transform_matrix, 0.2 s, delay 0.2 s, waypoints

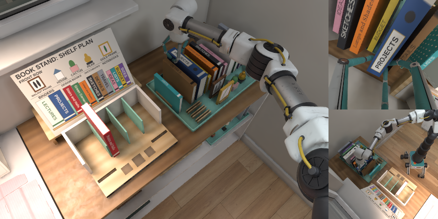R 401 -853 155, 11 -10 -99, 64 77 -1, 34, tips 0 -38 199, 9 14 195, -9 14 195. Base. Camera 318 -43 1007, 8 -51 -85, -99 -16 0
matrix: -0.758 0.643 0.106 0.401 0.635 0.766 -0.102 -0.853 -0.147 -0.010 -0.989 0.155; gripper: 0.034; thumb: 0.000 -0.038 0.199; index: 0.009 0.014 0.195; middle: -0.009 0.014 0.195
base: 0.000 0.000 0.000

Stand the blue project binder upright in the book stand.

matrix: -0.758 0.644 0.103 0.401 0.635 0.765 -0.105 -0.853 -0.146 -0.014 -0.989 0.170; gripper: 0.020; thumb: 0.000 0.002 0.187; index: 0.012 -0.016 0.190; middle: -0.011 -0.016 0.190
base: 0.000 -0.001 0.000
